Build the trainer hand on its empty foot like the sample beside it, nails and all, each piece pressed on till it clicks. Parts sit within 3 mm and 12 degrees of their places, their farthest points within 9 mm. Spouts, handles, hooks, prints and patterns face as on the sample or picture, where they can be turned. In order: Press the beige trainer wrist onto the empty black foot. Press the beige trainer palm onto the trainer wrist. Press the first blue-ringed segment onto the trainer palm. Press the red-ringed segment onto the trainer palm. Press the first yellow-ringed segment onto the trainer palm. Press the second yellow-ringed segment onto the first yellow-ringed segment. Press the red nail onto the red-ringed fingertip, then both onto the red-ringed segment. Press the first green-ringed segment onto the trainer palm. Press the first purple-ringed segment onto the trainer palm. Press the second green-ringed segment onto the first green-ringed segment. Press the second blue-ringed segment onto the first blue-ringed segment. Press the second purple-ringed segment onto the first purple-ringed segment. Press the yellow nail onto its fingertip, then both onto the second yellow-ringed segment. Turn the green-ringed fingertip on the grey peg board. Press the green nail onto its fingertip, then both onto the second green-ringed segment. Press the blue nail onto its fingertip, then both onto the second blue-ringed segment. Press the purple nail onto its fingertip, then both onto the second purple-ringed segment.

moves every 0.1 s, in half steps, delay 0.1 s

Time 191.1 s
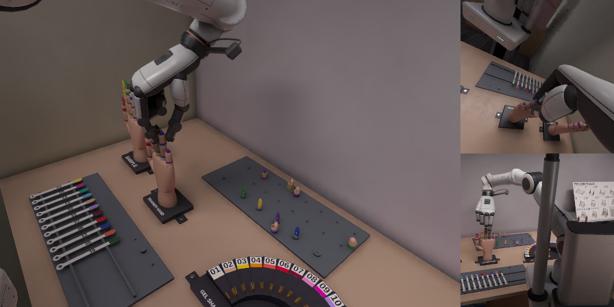C532 R464582398494600499408494462002t522550676i522582678m509564589r485561580l469559573e444497330

R499514497t506544479i509457477m500500499r500500499l501500500
R499522497l501500499
R499528497
R499530497t505544479r500501499
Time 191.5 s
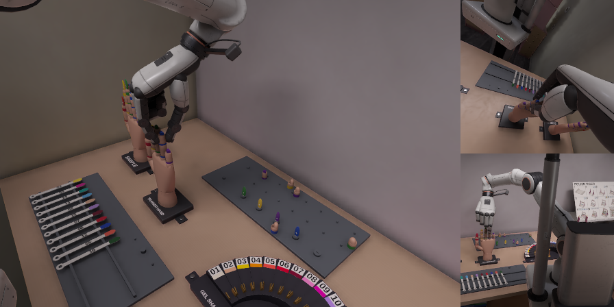C532 R464583398494600499407494463000t522552676i523582678m510564590r486561580l469559573e444497330

R499532497
R499534497
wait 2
R499522497
R499512497
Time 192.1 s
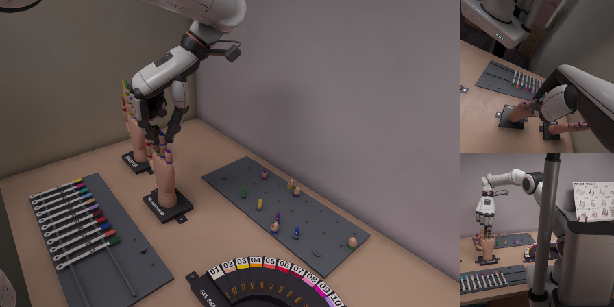C532 R464583398494600499407494463000t522552676i523582678m510564589r486561580l469559572e444497330

R499506497
R499498497
R499494497
R499492497
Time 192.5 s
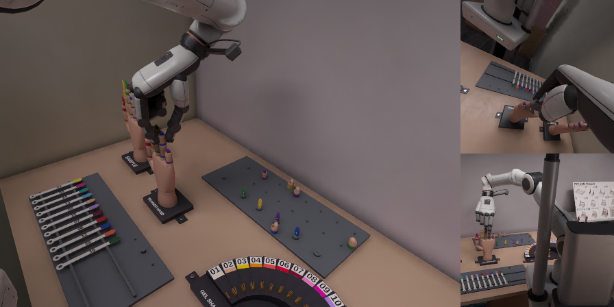C532 R464582398494600498407494463000t522551676i523582678m510564589r486561580l469559572e444497330

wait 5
Rt502524492i504477491
Rt500501500i500499500
Rt500499500i500501500
Rt500499500i500501500
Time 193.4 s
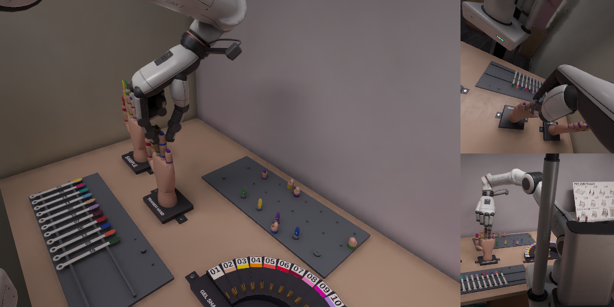C532 R464582398494600498408494463003t522549677i522583678m510564589r486561580l469559572e444497330

Rt500499499i500501499
Rt500498499i500502499
Rt500493499i499507499m500498504r500497504l501498504
Rt500494500i499507500m500496506r500496505l500498504
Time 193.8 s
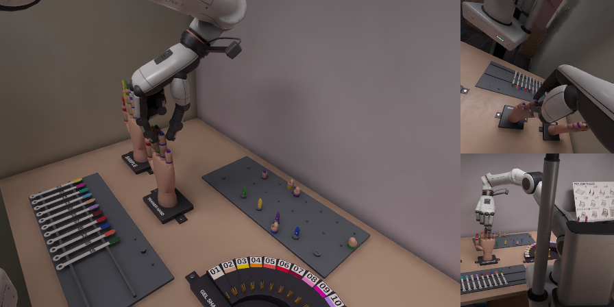C532 R464582398494600499408494462006t522547676i522585677m510564589r486561580l469559572e444497330

Rt500496501i499504501m499499510r500497510l501498508
Rt500500501m499500506l501499506
Rm500500505r500499505
Rm500500503r500500503l500500502
